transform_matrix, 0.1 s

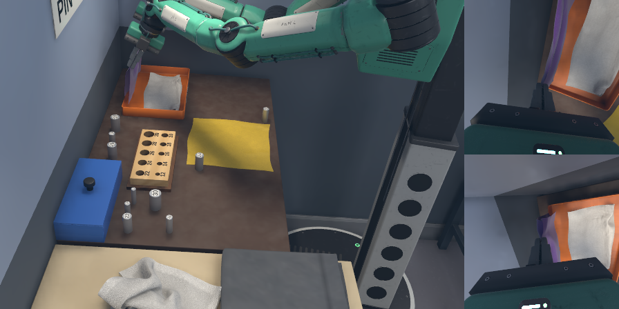R 811 -286 159, 43 8 -90, -88 -17 -44, 2. L 778 -113 161, 42 8 -90, -89 -17 -43, 2. Base. Camera 272 1252 899, 9 -80 -60, -98 -18 8
right matrix: 0.186 -0.882 0.432 0.811 -0.983 -0.168 0.080 -0.286 0.002 -0.440 -0.898 0.159; gripper: 0.002
left matrix: 0.187 -0.886 0.425 0.778 -0.982 -0.170 0.079 -0.113 0.002 -0.432 -0.902 0.161; gripper: 0.002
base: 0.000 0.000 0.000

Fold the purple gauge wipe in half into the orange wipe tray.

right matrix: 0.186 -0.882 0.433 0.806 -0.983 -0.168 0.080 -0.286 0.002 -0.440 -0.898 0.152; gripper: 0.004
left matrix: 0.187 -0.886 0.425 0.773 -0.982 -0.170 0.079 -0.115 0.002 -0.432 -0.902 0.153; gripper: 0.004
